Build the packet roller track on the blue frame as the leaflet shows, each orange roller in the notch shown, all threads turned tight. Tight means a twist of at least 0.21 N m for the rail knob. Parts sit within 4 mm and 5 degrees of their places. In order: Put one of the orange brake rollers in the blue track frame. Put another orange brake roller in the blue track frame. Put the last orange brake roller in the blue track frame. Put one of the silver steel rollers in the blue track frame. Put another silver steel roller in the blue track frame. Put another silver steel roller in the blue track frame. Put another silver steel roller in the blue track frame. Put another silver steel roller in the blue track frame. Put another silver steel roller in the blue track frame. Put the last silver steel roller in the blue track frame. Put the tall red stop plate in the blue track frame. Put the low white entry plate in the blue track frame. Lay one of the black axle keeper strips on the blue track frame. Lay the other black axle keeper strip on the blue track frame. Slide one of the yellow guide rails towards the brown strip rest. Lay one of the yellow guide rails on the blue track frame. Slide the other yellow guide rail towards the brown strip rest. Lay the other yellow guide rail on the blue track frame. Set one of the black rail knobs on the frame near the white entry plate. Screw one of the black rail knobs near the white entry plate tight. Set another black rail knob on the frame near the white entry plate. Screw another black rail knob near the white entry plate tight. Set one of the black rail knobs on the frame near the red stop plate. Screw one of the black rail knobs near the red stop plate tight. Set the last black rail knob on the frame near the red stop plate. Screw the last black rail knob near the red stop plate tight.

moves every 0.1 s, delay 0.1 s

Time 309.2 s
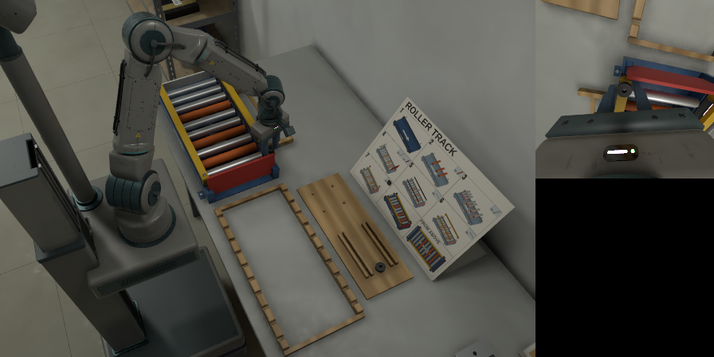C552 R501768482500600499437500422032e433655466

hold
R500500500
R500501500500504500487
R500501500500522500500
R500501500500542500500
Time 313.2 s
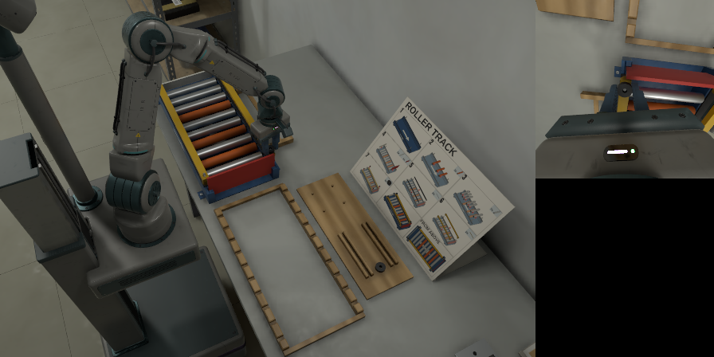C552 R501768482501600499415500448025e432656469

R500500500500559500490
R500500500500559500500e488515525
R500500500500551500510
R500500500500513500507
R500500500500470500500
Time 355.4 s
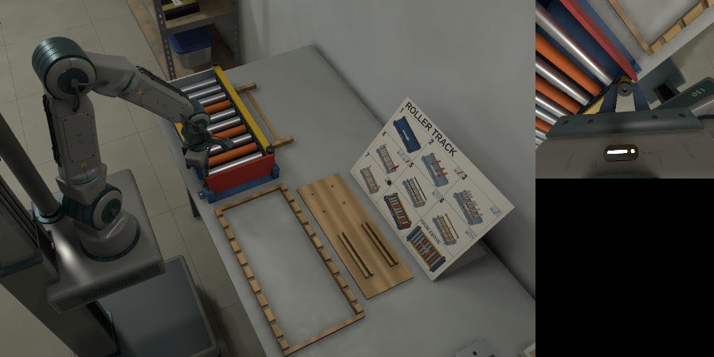C552 R452768459500600499486500401027e402644426

R500500500500555500500
R500500500500560500500
R500500500500559500500
R500500500500559500500
R500500500501559500500
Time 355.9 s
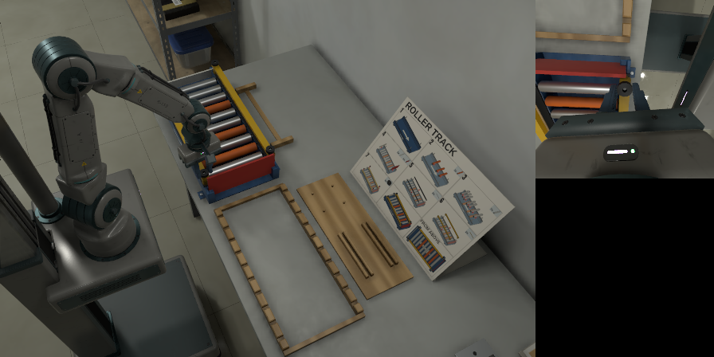C552 R452768459500600499407500462027e401644427

R500500500501552500510
R500500500500513500505
R500500500500470500500
R500500500500446500500
R500500500500441500500
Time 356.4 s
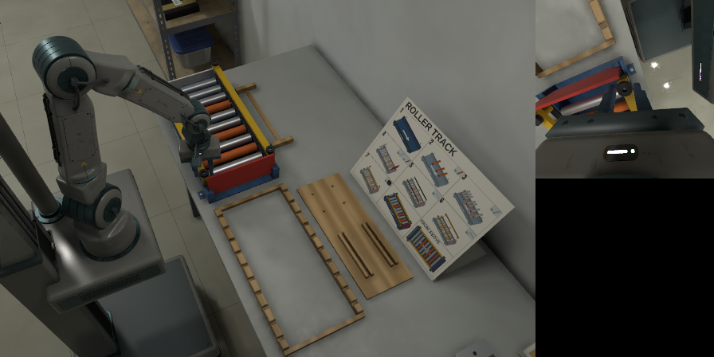C552 R452768459500600500407500464032e402644427

R500500500500441500500
R500500500500441500500
R500500499500441500500
R500500500500448500487
R500500500500487500500
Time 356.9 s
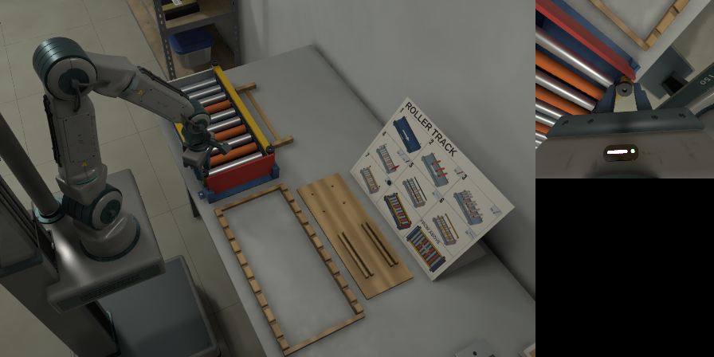C552 R452768459500600500481500402032e402644426

R500499500500530500500e498500504
R500500500500554500500
R500500501500558500500
R500500500500559500500
R500500500500559500500
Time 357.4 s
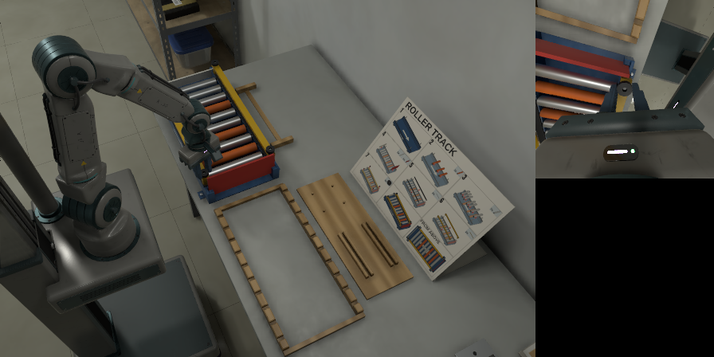C552 R452768459500600499417500444026e401644428

R500500499500560500500
R500500499500552500510
R500500499500515500506
R500500500500473500500
R500500500500450500500
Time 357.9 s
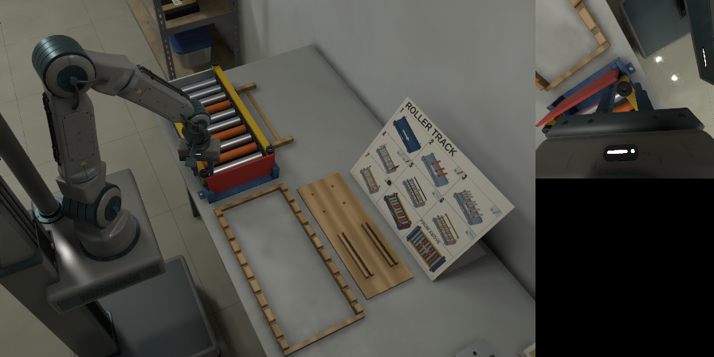C552 R452768459500600500400500495032e401644428

R500500500500445500500
R500500500500445500500
R500500500500445500500
R500500500500445500500
R500500500500448500500
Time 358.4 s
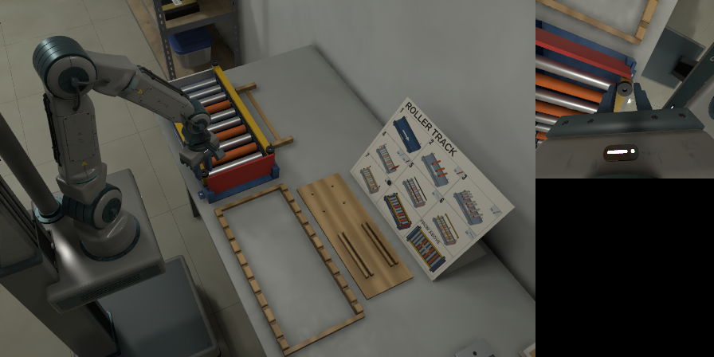C552 R452768459500600499447499415032e402644427

R500500500500466500500
hold
hold
hold
R500500500500522500487
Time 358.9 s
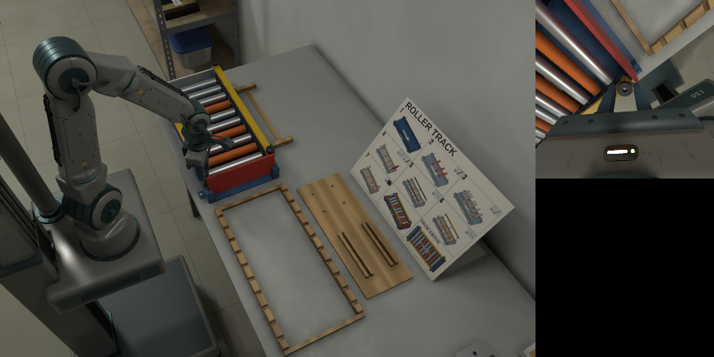C552 R452768459500600499483499401032e402644427

R500500500500543500500
R500500500500554500500
R500500500500555500500
R500500500500555500500
R500500500500555500500
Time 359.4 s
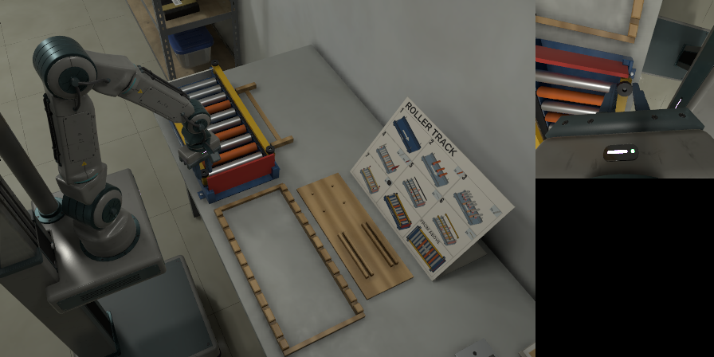C552 R452768459500600499420500441027e402644427

R500500500500555500500
R500500500500548500510e496500504
R500500500500510500505
R500500500500469500500
R500500499500446500500
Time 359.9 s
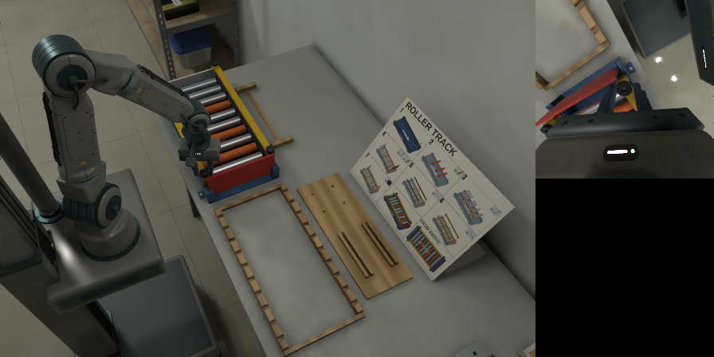C552 R452768459500600499400500493032e401644429

R500500499500441500500
R500500500500440500500
R500500500500441500500
R500499500500441500500
R500499500500448500487
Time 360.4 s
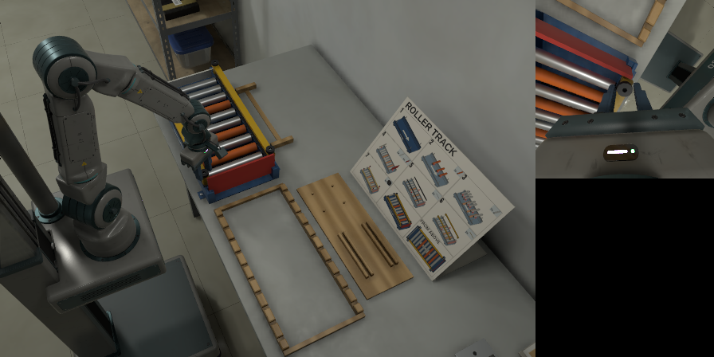C552 R452768459500600499454500411032e402644427

R500500500500487500500
R500500500500530500500
R500500500500554500500
R500500500500559500500
R500500500500559500500
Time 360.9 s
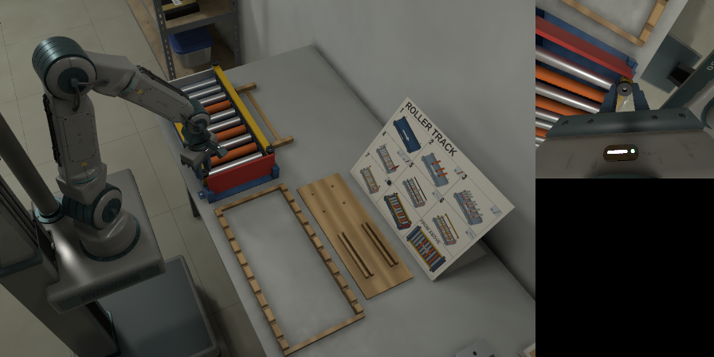C552 R452768459500600499439500421026e402644427

R500500500500560500490
R500500500500560500500
R500500500500552500510
R500500500500513500507
R500500500500470500500
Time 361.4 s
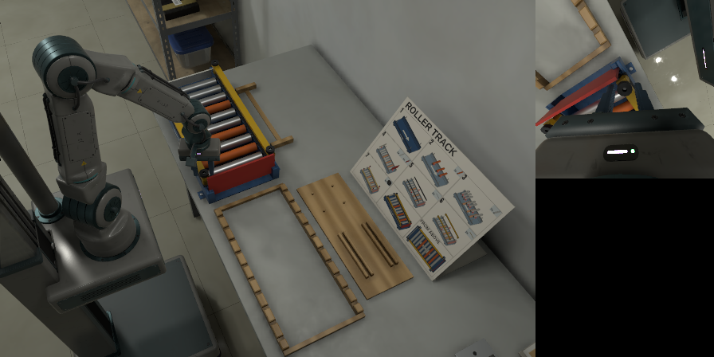C552 R452768459500600499400500501033e401644428

R500500500500446500500
R500500499500441500500
R500500499500440500500
R500500500500440500500
R500500500500441500500
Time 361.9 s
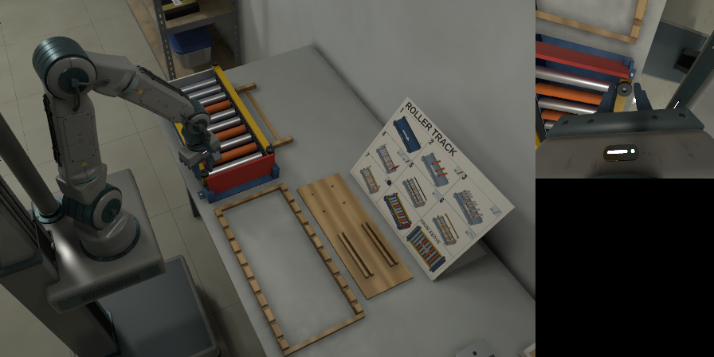C552 R452768459500600499437500422032e402644427

R500500500500449500487
R500500500500487500500
R500500500500529500500
R500500500500554500500
R500500500500559500500e497500505
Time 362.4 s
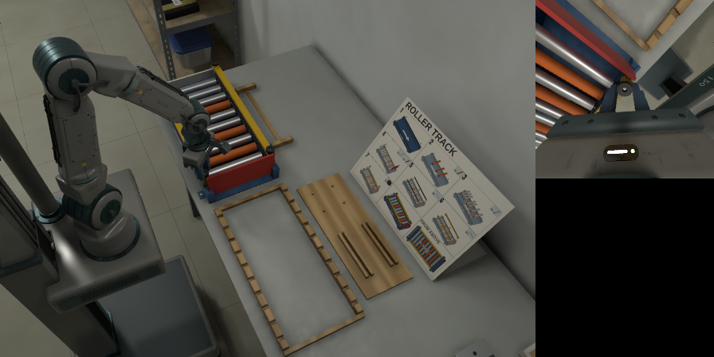C552 R452768459500600499456500410027e402644426

R500500500500560500500
R500500500500560500490
R500500500501560500500
R500500500501554500510
R500500500500528500506
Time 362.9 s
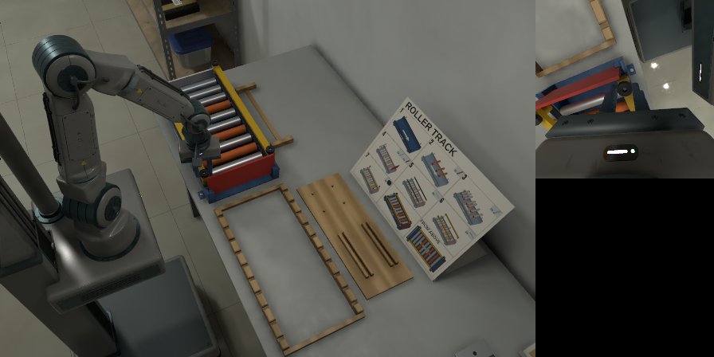C552 R452768459500600500400500493027e401644428

R500500500500500500500
R500500500500484500500
R500500500500480500500
R500500500500480500500
R500500500500477500500
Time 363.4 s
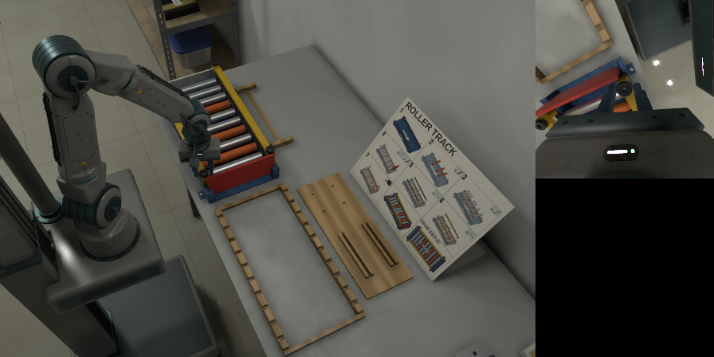C552 R452768459500600499401500484033e401644428

R500499499500465500500
R500499500500451500500
R500500500500443500500
R500500500500441500500
R500500500500440500500
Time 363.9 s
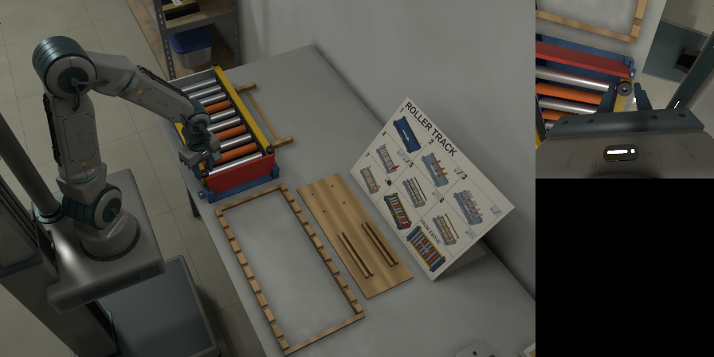C552 R452768459500600499437500423033e402644427

R500500500500448500486
R500500500500485500500
R500500500500527500500
R500500500500550500500
R500500500500555500500
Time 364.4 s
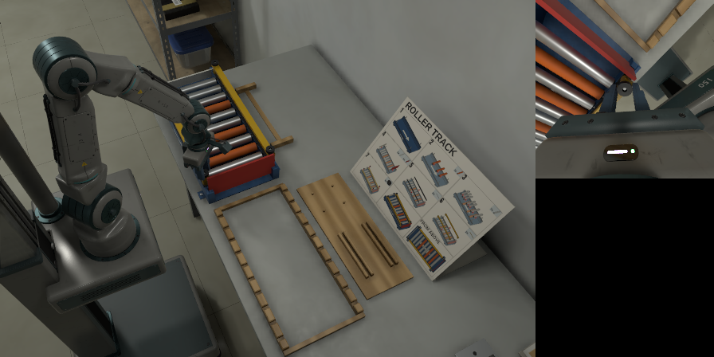C552 R452768459500600499450500413027e402644427

R500500500500555500500
R500500500500555500500
R500500500500555500500
R500500500500552500500
R500500500500534500500
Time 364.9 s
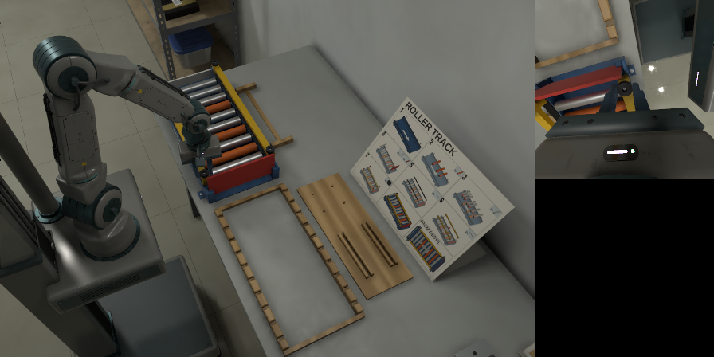C552 R452768459500600499402500482027e402644427

hold
hold
R500500500500500500500
R500500500500497500510
R500500500500479500505
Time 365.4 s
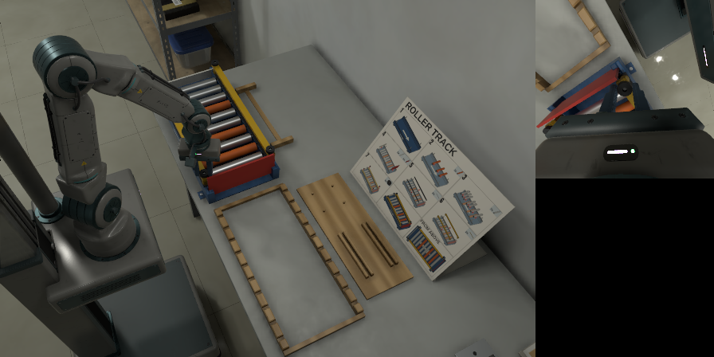C552 R452768459500600499400500503029e401644428

R500500500500458500500
R500500500500447500500
R500500500500445500500
R500499499500445500500
R500499499500445500500
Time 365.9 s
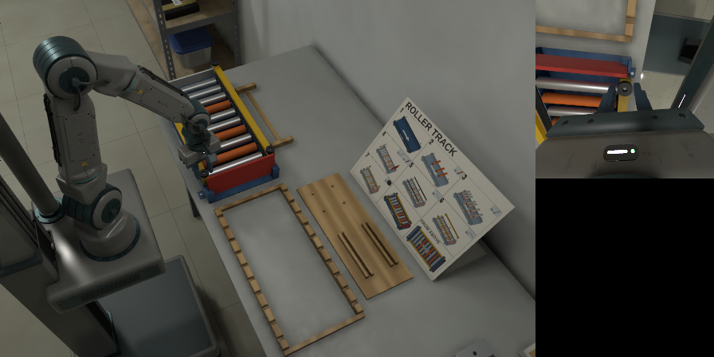C552 R452768459500600499426500432032e402644427

R500500500500445500500
R500500500500452500487
R500500500500490500500
R500500500500531500500e498500504
R500500500500554500500
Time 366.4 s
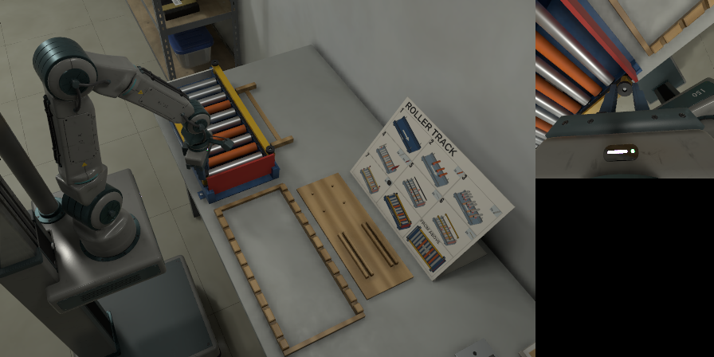C552 R452768459500600500474500403026e402644426

R500500500500559500500
R500500500500560500490
R500500500500560500500
R500500500500559500500
R500500500500552500510
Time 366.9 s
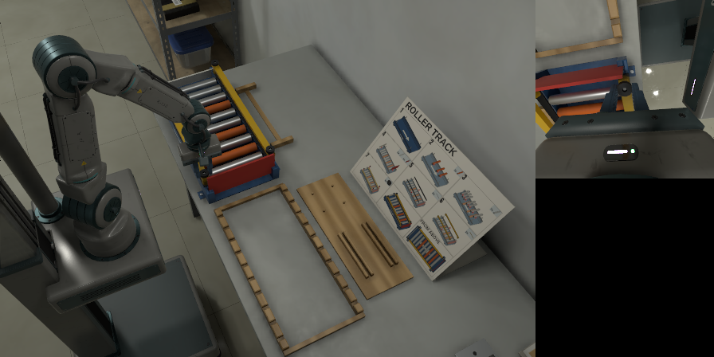C552 R452768459500600499404500472025e401644428

R500500500500513500507
R500500500500473500500
R500500500500461500500
R500500500500471500500
R500500500500478500500
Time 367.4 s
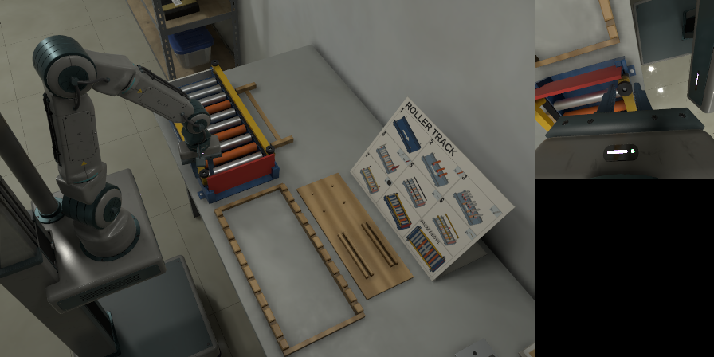C552 R452768459500600499407500464032e402644428

R500500500500480500500
R500500500500481500500
R500500500500478500500
R500499500500465500500
R500499499500451501500
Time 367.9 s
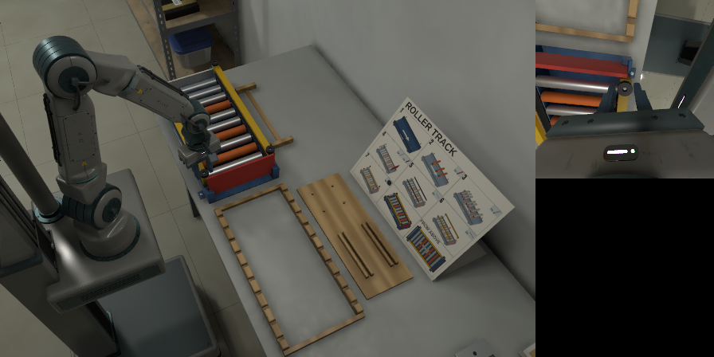C552 R452768459501600499425500434032e402644427

R500500500500443501500
R500500500500449500487
R500500500500487500500
R500500500500529500500
R500500500500554500500
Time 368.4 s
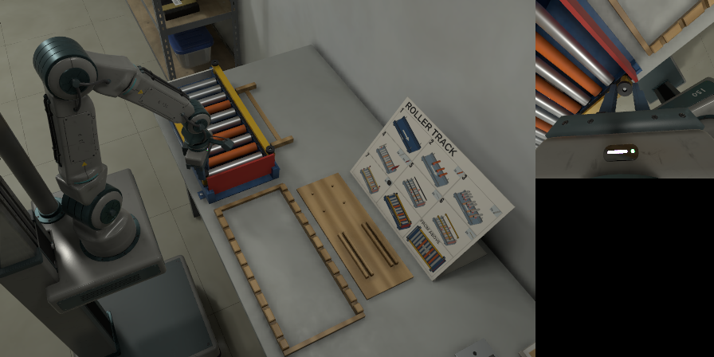C552 R452768459500600499475499403027e402644427

R500500500500557500500
R500500500500479500500
hold
R500500500500464500490
hold
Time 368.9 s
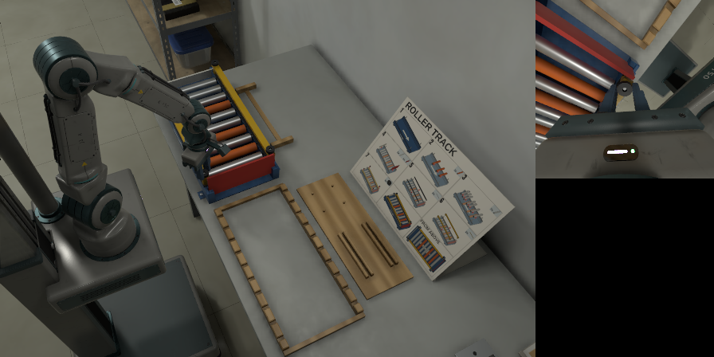C552 R452768459500600499463499407027e402644427

hold
R500500500500510500500
R500500500500520500500
R500500500500525500500
R500500500500523500500
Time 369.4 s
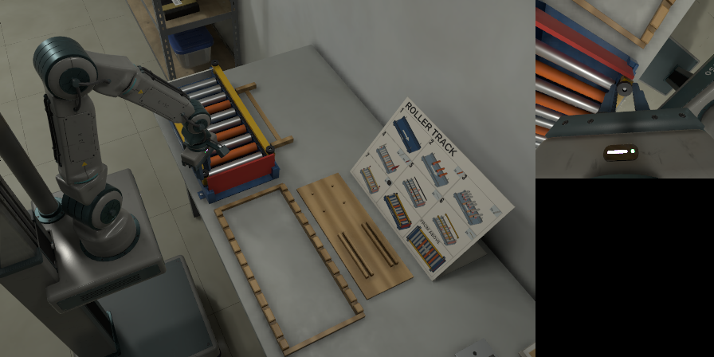C552 R452768459500600499449499414027e402644427

R500500500500515500500
hold
hold
hold
R500500500500510500500
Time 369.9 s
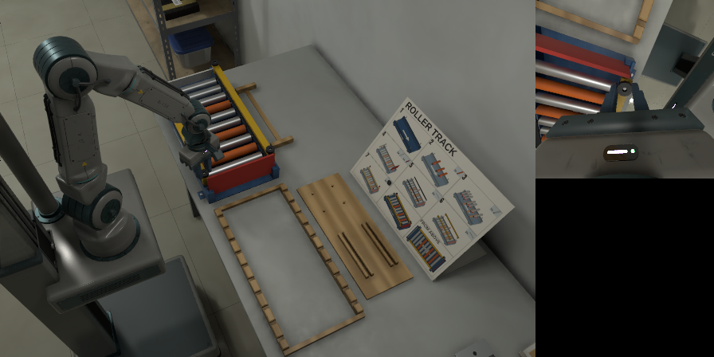C552 R452768459500600499434499424025e402644427

R500500500500520500500
R500500500500525500500
R500500499500523500500
R500500499500515500500
hold
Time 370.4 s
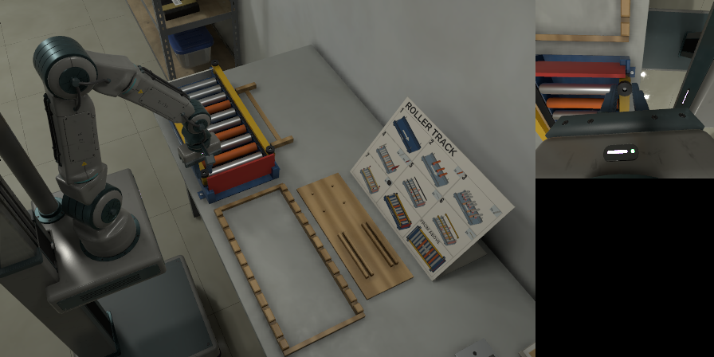C552 R452768459500600500414500449025e402644427

hold
hold
R500500500500507500500
R500500500500513500500
R500500500500516500500
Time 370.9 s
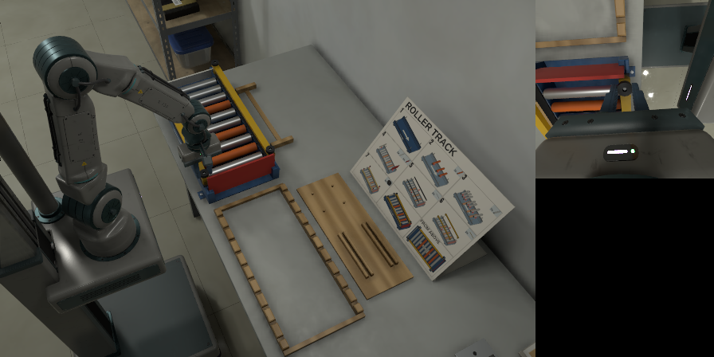C552 R452768459500600500410500456025e402644427

R500500499500515500500
R500500499500511500500
hold
hold
hold
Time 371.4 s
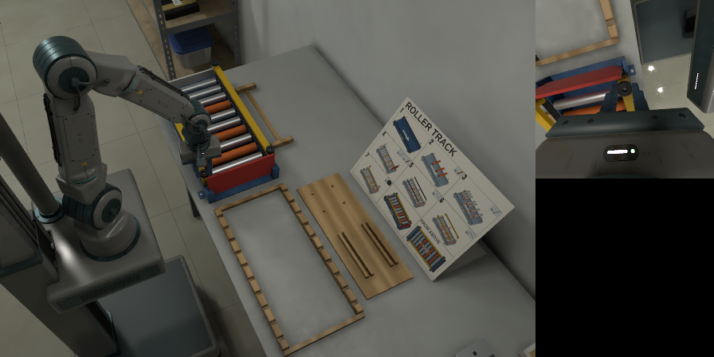C552 R452768459500600500404500471025e402644427

R500500500500501500510
R500500500500501500508
hold
hold
R500496500
R500490500
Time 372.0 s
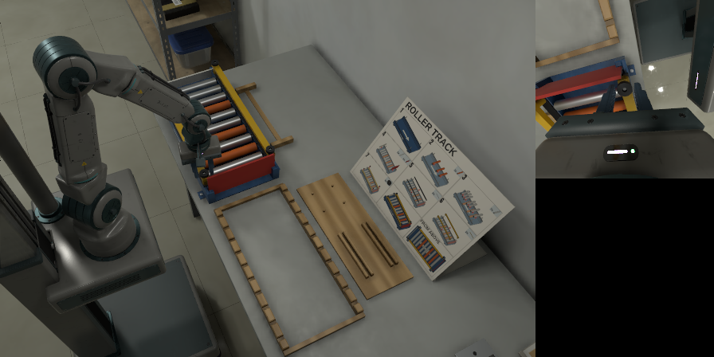C552 R452768459500600500404500472033e402644427

R500480500500500500513
R500469500
R500459500500500500529
R500453500
R500452500500500500525
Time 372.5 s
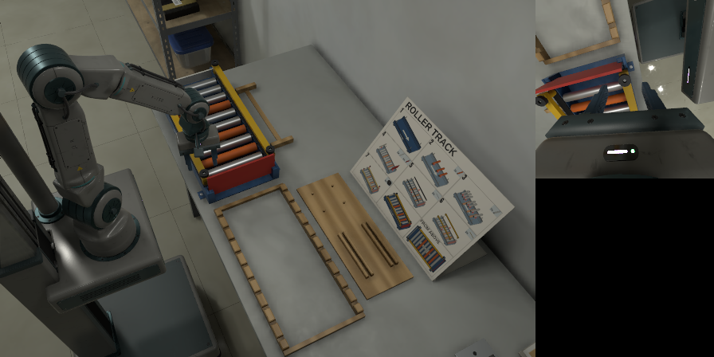C552 R452754459500600500404500472076e395642414

R500456500
R500465499499500500510
R500476500e498501488
R501486500
R501492500
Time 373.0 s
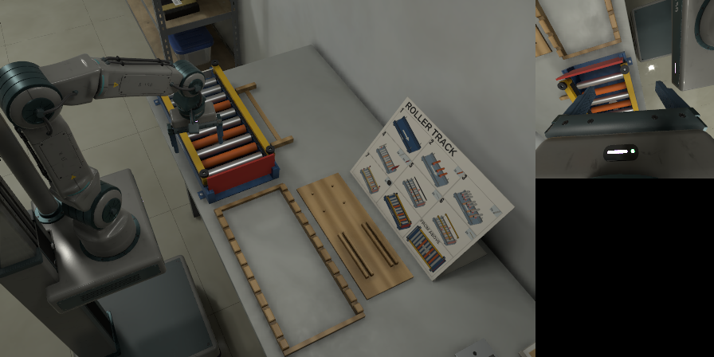C552 R452735459500600499404500472110e392643405

hold
hold
hold
hold
hold
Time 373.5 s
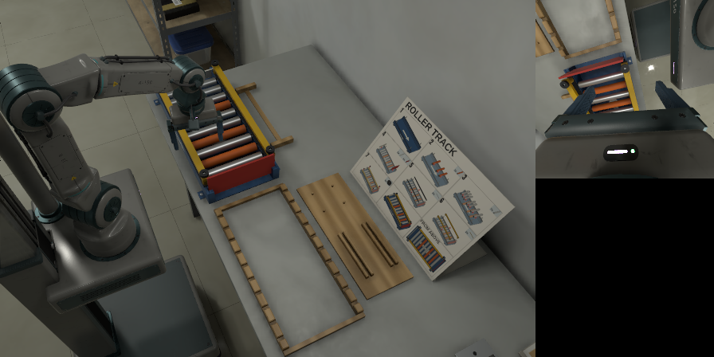C552 R453734459500600499404500472110e391643404

hold
hold
hold
hold
hold
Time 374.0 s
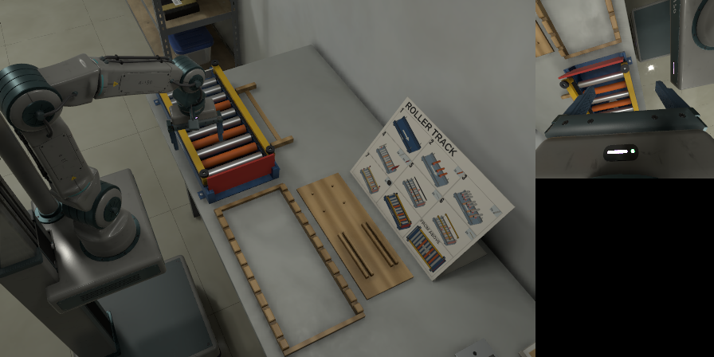C552 R453734459500600499404500472110e391643404

done
